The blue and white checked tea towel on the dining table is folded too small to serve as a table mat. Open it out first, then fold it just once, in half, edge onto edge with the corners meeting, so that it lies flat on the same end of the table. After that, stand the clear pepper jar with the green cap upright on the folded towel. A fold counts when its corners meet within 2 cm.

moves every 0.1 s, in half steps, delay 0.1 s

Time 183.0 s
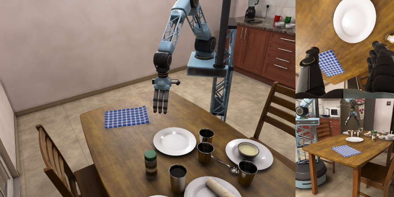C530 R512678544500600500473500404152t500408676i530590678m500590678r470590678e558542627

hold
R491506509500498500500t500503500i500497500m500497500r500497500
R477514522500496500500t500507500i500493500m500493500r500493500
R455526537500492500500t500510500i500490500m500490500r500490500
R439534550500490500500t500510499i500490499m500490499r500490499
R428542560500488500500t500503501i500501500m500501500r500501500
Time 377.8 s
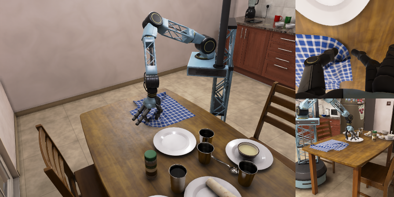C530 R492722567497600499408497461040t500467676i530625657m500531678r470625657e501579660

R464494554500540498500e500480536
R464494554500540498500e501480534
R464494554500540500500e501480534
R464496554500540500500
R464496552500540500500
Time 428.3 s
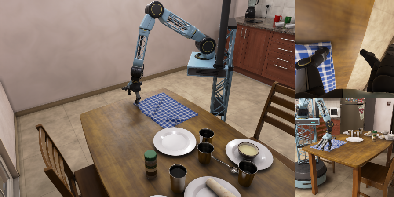C530 R454733659482595525445469577096t500439676i530625657m500559679r470625657e505564680

R490500498
R491500497
R494500499
R498500498
hold
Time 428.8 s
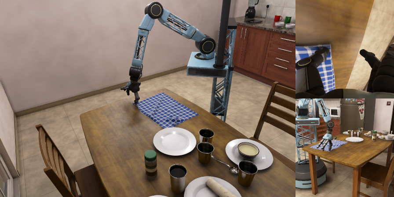C530 R452733659482595525445469577096t500439676i530625657m500559679r470625657e504565680

hold
hold
R498500500t500499499
R494500499
R491500497
R491500497
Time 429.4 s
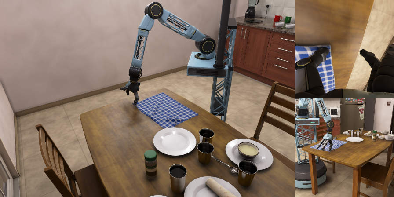C530 R451733658482595525445469577097t500438675i530625657m500559679r470625657e504565681

R493500497e501502494
R493500497t500501501
hold
R496498501
hold
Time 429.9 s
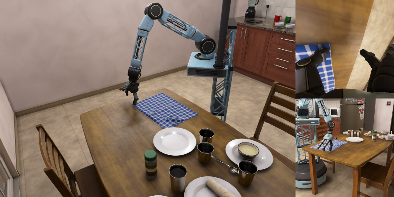C530 R449733658482595525445469577097t500439676i530625657m500559679r470625657e504566680

hold
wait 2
R504490501
R508480501
R510474496
R511472492
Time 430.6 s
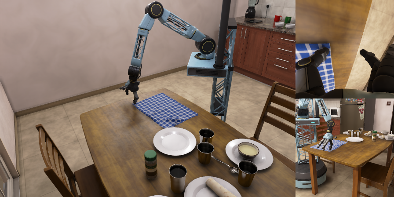C530 R450730658481595525445469577096t500439676i530625657m500559679r470625657e506563681

R516468483
R525464476
R536466460
R544474445
R556486429e520484456
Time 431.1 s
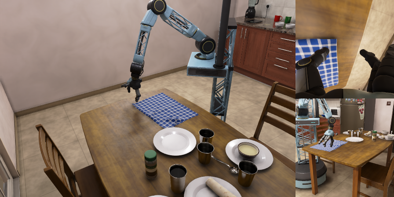C530 R457722650481595525445469577096t500439676i530625657m500559679r470625657e511557678

R562494417498498498500e518492449
R569500408497498496500e516498445
R570502406
R570502404498498498500
R572502404498498498500
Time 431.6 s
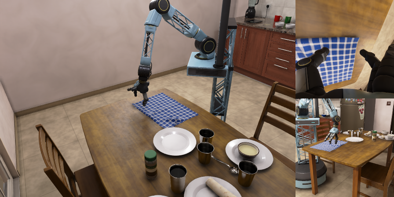C530 R474721627482596523443471577096t500439676i530625657m500559679r470625657e515556664

R572502406497498496500
R572502404497498496500e516508445
R570502404495498497500e519508442
R572500402
R570500406
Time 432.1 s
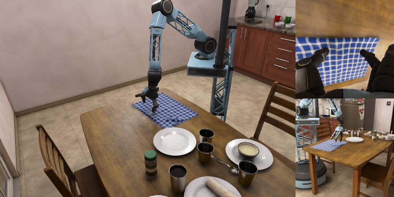C530 R492722602484596521442474577096t500439676i530625657m500559679r470625657e520558650

R569500410498498498500
R562502417497498496500
R552504431
R542510443498500498500
R539514449
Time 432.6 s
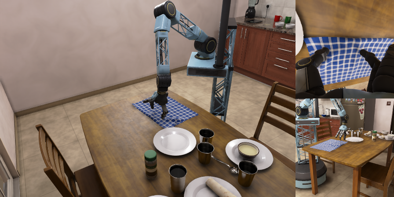C530 R506723583485597519441475577096t500439676i530625657m500559679r470625657e523562638

R532518459
R523518466e511516466
R513514482e509510478
hold
hold
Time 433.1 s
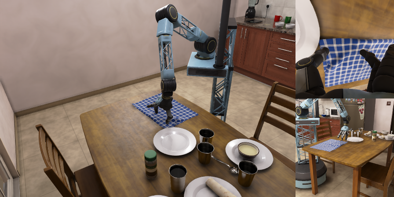C530 R511727576485597519441476577096t500439676i530625657m500559679r470625657e525566631

hold
hold
R497512505
R493522509
R494526511
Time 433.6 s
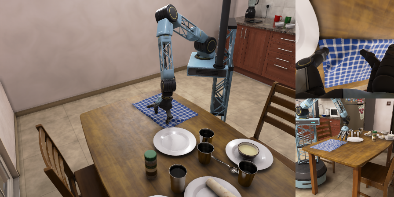C530 R511729576485597519441476577096t500439676i530625657m500559679r470625657e524567631

R495520507
R497514507
R498512502
R498510502
R500508500
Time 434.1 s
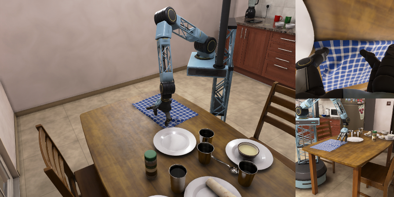C530 R510733578485597519441476577096t500439676i530625657m500559679r470625657e523570630

R500504500
hold
hold
R500502500
R498502500
R498502500
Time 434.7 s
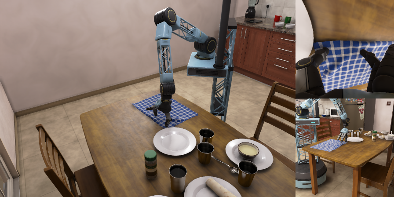C530 R510734578485597519441476577096t500439676i530625657m500559679r470625657e522570630

hold
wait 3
R497500496
R495500495
R493500493
R493500495
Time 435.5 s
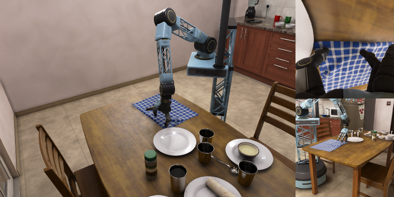C530 R509734577485597519441476577096t500439676i530625657m500559679r470625657e522571630

R493500495
R493500495
hold
R498500498
hold
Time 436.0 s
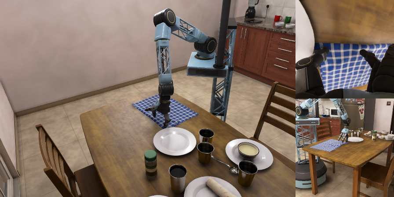C530 R507734576485597519441476577096t500439676i530625657m500559679r470625657e521572630

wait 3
R498500498
R496496499t500500499
R496484501
R499468504
R499458504
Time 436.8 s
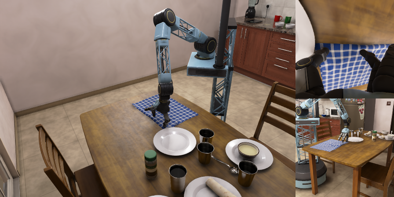C530 R507731575485597519441476577096t500439675i530625657m500559679r470625657e521570631

R497454505
R497446505t500500501e514462522
R496434503
R495420491
R490418477
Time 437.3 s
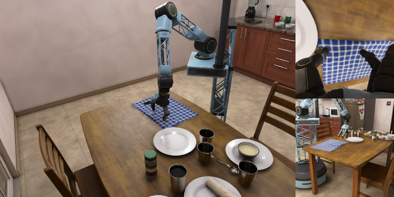C530 R506716576485597519441476577096t500439676i530625657m500559679r470625657e525560638

R490428451500498500500
R491444429498494500500
R490464408492486499500e505510481
R488476399484478500500
R490482394480472501500
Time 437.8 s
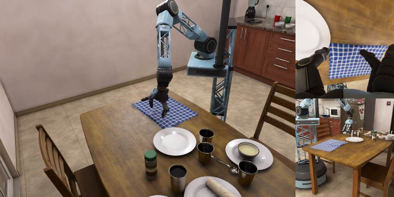C530 R503703557484598512434480573096t500439676i530625657m500559679r470625657e526560636

R489482392478470503500
R489484390478470503500
R489484390478470501500e489528481
R489484392478472501500
R489486392478472501500
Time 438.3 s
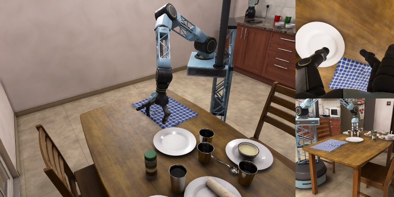C530 R500699529482598491418490556096t500439676i530625657m500559679r470625657e523567632

R489486390478470501500
R487486391476470502500
R487486391476470504500e482548478
R489484390476472504500e484552476
R489484390478472501500e484560474
